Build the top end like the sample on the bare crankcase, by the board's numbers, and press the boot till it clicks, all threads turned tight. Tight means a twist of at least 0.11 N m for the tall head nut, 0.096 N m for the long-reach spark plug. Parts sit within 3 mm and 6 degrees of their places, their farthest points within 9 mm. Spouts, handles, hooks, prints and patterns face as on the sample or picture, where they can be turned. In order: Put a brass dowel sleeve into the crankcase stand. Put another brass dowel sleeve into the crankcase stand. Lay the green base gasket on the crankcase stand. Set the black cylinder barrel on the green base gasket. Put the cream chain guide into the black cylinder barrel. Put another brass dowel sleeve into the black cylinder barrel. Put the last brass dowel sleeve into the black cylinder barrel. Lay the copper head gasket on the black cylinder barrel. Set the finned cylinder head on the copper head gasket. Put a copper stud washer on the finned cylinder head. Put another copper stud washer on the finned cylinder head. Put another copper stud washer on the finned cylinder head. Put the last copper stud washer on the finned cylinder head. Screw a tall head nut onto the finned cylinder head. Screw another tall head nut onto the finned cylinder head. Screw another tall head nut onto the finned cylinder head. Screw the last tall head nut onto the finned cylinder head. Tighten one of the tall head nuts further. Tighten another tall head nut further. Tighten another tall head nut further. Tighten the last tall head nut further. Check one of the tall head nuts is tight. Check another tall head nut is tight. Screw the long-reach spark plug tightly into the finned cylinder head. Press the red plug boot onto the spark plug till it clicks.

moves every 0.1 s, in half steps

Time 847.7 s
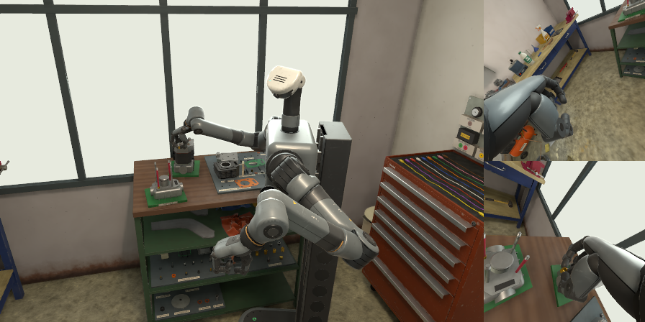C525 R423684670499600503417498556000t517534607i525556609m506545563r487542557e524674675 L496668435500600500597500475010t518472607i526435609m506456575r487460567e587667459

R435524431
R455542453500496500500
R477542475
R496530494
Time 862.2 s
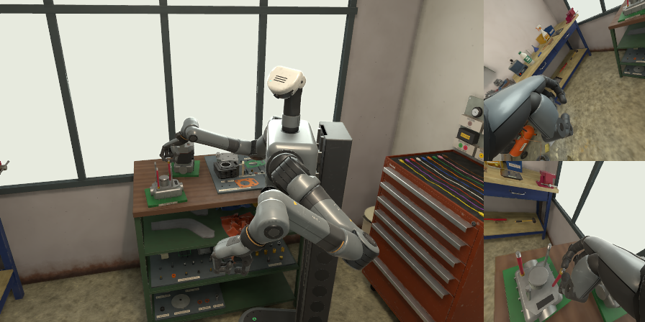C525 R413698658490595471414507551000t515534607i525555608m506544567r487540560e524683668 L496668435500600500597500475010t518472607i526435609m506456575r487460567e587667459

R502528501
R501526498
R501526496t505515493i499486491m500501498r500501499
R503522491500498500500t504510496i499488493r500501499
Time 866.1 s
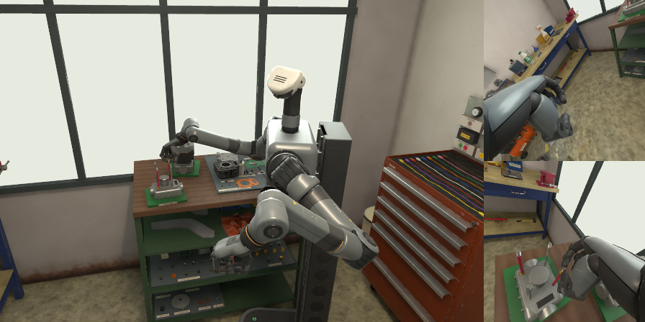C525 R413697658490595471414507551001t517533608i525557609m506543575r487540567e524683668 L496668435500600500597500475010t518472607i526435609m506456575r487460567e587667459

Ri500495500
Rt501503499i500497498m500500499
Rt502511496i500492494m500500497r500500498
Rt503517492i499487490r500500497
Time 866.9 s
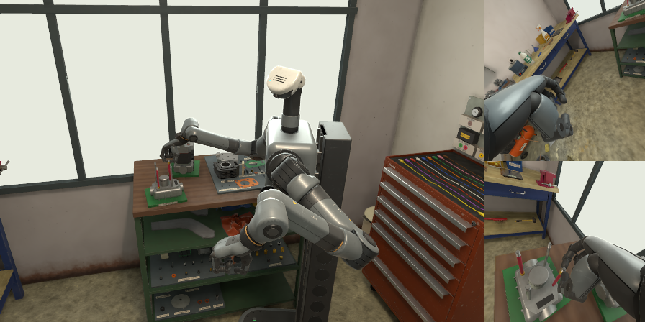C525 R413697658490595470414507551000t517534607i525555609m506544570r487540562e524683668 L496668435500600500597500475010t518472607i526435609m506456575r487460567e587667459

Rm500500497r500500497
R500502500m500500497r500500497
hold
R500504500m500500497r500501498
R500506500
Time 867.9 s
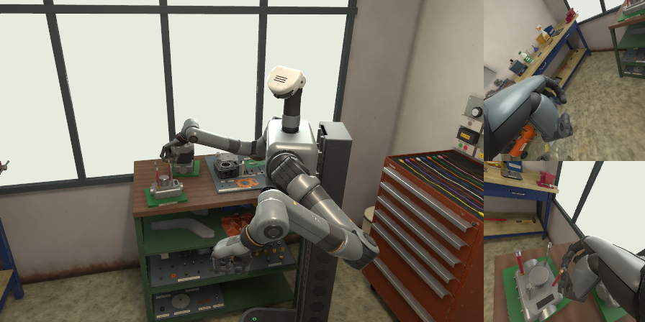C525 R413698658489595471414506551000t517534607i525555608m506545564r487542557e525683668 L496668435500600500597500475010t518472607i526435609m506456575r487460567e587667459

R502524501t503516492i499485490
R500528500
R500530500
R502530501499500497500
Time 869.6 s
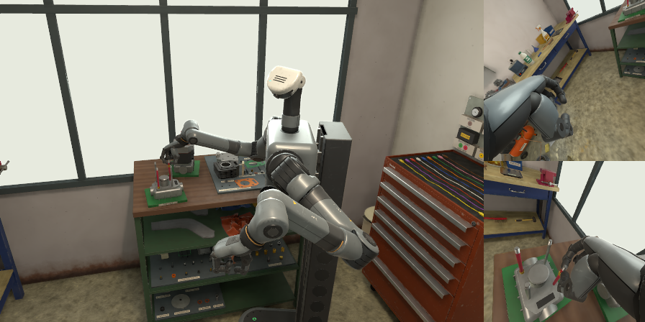C525 R413701658490595470414507551000t518534606i525554608m506544566r487541559e525684667 L496668435500600500597500475010t518472607i526435609m506456575r487460567e587667459

R501538498m500500502r500500502
R501554498 L498502499
R500562500
R500562500
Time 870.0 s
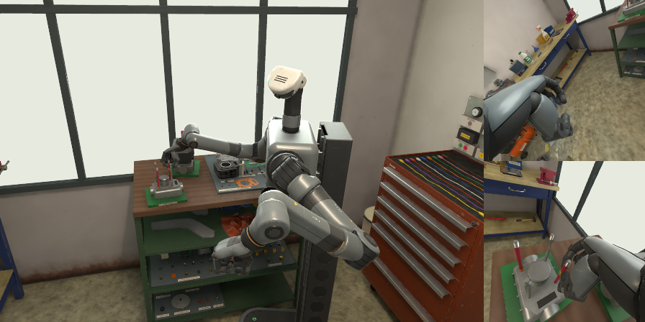C525 R413705658489595470414506551000t518535606i525554607m506544568r487541561e526685666 L497668435500600500597500475010t518472607i526435609m506456575r487460567e587667459

R501562498
R501562498
R501562498
R501562498
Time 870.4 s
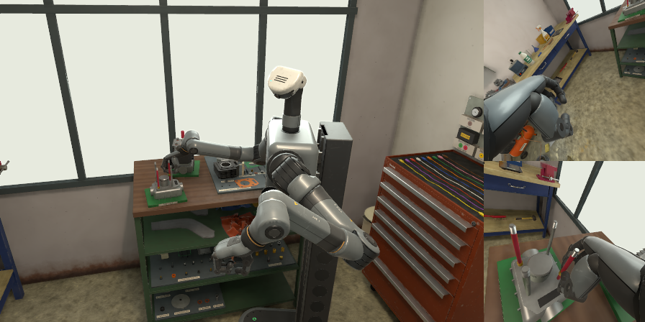C525 R413714658489595470414506551000t517534606i525554607m506544568r487542561e528687664 L497668435500600500597500475010t518472607i526435609m506456575r487460567e587667459

R501560498
R501552498
R501542498
R501532498
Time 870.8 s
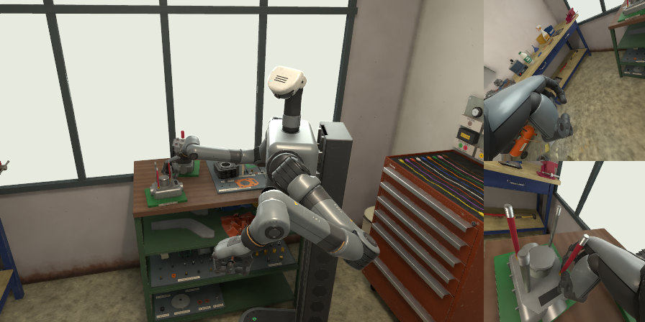C525 R413720658489595470414506551000t517534605i525553607m506544568r487542561e529689663 L497668435500600500597500475010t518472607i526435609m506456575r487460567e587667459

hold
hold
R501514498t500501501i500499501
R501498498t500501500
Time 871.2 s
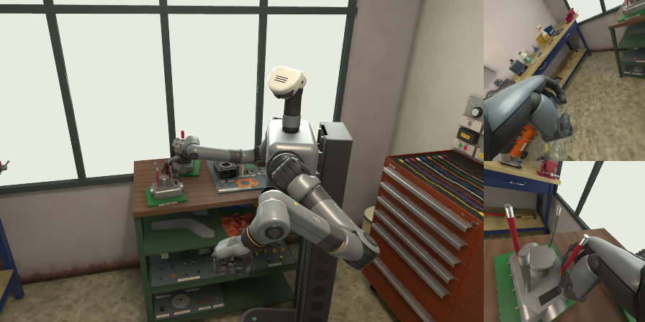C525 R413720658489595470414507551000t517534606i525554607m506544568r487542561e529689663 L497668435500600500597500475010t518472607i526435609m506456575r487460567e587667459

R502490501t500499500i500500499 L495498502
R502482501t500498499i500501499
R503474499t500498500i500502499 L503500499
R503470499t500497500i500503500
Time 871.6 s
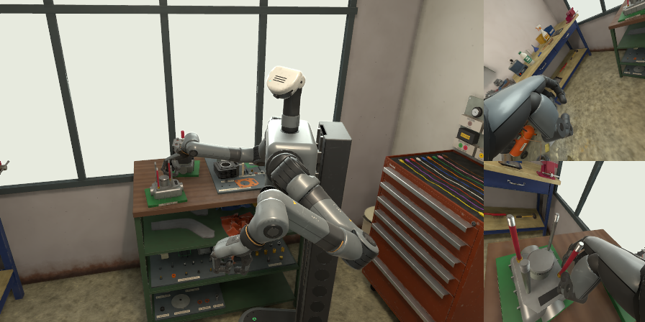C525 R413716658490595470414507551000t517533605i525555607m506544568r487542561e528688664 L496668435500600500597500475010t518472607i526435609m506456575r487460567e587667459

R507474504500498500500t500494502i501508501m500500501r500500501e504486514
R518478515500494500500t500489502i501516501m500500504r500499503e516484520
R546478533503482499500t500490502m500500505r500499504e543482529 L499500502
R573478546503468499500t500494501i501508501m500500504r500499504
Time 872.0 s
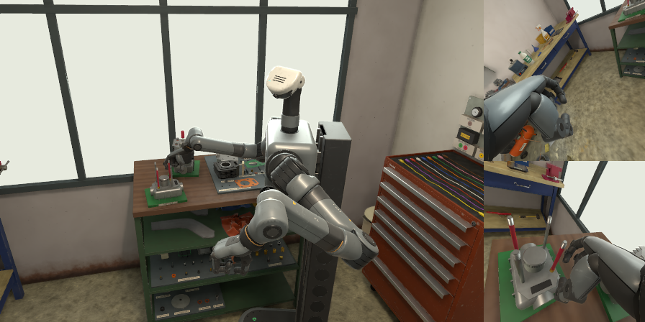C525 R420711663493595471410507543019t517522608i526571608m506544572r487540564e533685668 L496668435500600500597500475010t518472607i526435609m506456575r487460567e587667459

R590480558503456499500t500498500m500500503
R599486563504446499500
R601492564504442499500r500500501
R600494566504440499500e563464520
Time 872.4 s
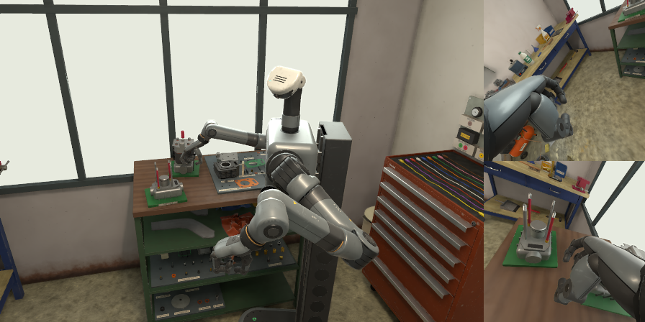C525 R441708677504596474400505506020t517521607i526571609m506544575r487540566e550677676 L496668435500600500597500475010t518472607i526435609m506456575r487460567e587667459

R598496565504440499500e549474511
R599498563504438499500
R599500562504440499500
R603500565504440501500
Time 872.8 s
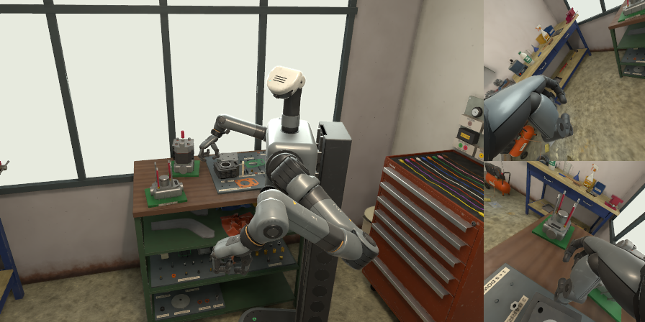C525 R463708690512598482408504462020t517521607i526571609m506544575r487540567e559671678 L496668435500600500597500475010t518472607i526435609m506456575r487460567e587667459

R603500565502440501500
R604502565502440501500
R604506565501440503500
R604506565501440503500
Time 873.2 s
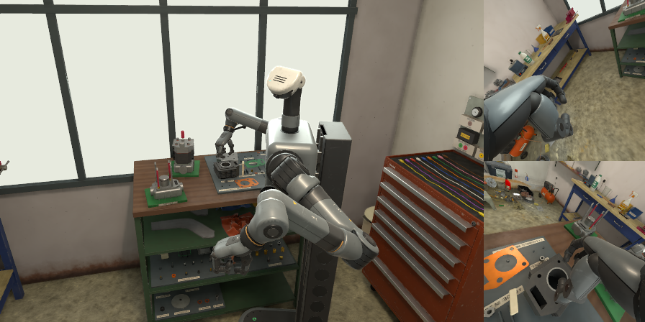C525 R485708704515598490433503426020t517521607i526571609m506544575r487540567e563667679 L496668435500600500597500475010t518472607i526435609m506456575r487460567e587667459

R603510563501440503500e514444520
R605514564501440503500e517412529
R605516564499440502500e507406528
R604522561499440502500e495420521
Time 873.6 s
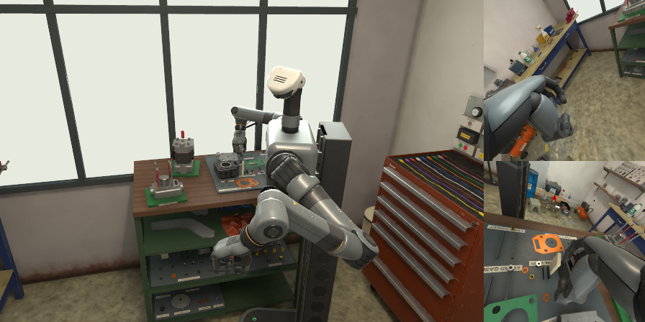C525 R507711718514599497471502404020t517521607i526571609m506544575r487540567e566652684 L496668435500600500597500475010t518472607i526435609m506456575r487460567e587667459

R598532559499442504500e487440514
R592542557499446504500e482470509
R572554544499460502500
R547560529500474500500
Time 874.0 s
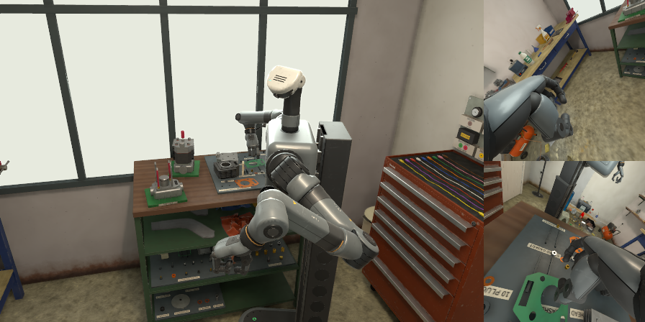C525 R525722729511599501504501400020t517521607i526571609m506544575r487540567e563645686 L496668435500600500597500475010t518472607i526435609m506456575r487460567e587667459

R523552514500486500500
R505534504
R500518500
hold
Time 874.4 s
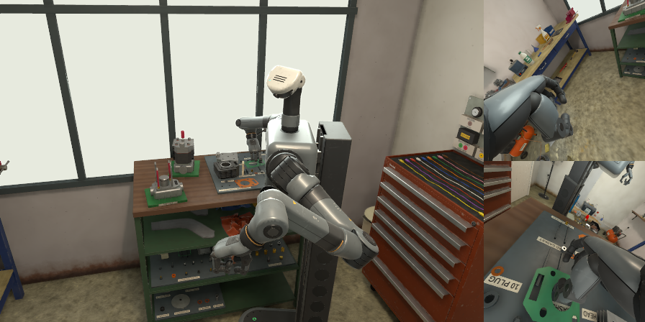C525 R526728730511599501508500400020t517521607i526571609m506544575r487540567e560650686 L496668435500600500597500475010t518472607i526435609m506456575r487460567e587667459

R501502498
hold
hold
hold
R499512497502500501500
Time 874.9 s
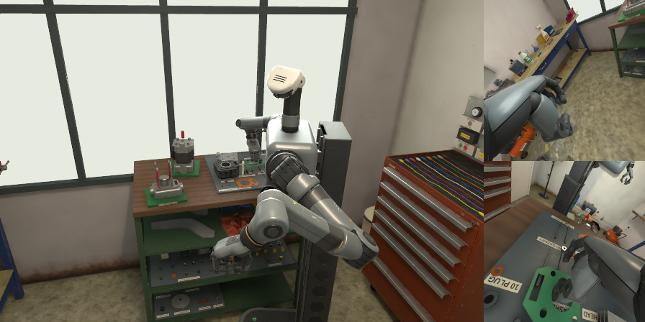C525 R526728730511599502508501400020t517521607i526571609m506544575r487540567e561650686 L496668435500600500597500475010t518472607i526435609m506456575r487460567e587667459

R497526497
R497530497
R496528499
R500522500
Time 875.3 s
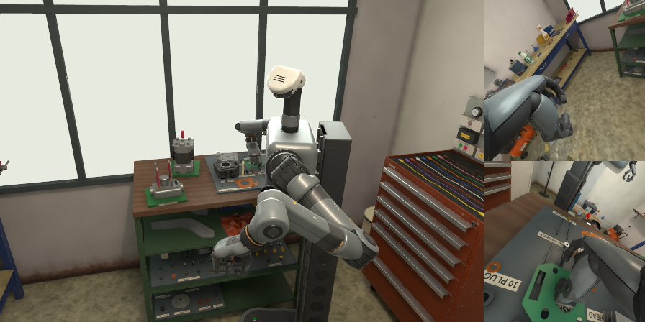C525 R526734729511599502508501400020t517521607i526571609m506544575r487540567e559654685 L496668435500600500597500475010t518472607i526435609m506456575r487460567e587667459

R500514500
R500508500
R500508500
Ri500501501
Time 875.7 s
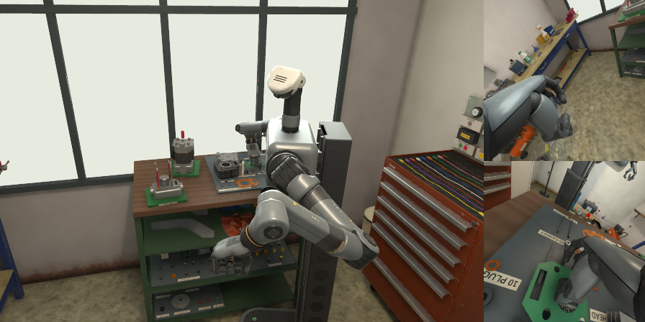C525 R526735729511599503508502400020t517521607i526571608m506544575r487540567e558655685 L496668435500600500597500475010t518472607i526435609m506456575r487460567e587667459

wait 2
Rt500500501i500501502
R500508500t500502501i500499502
R500512500t500505500i499496501
R500516500t500505500
Ri500496500
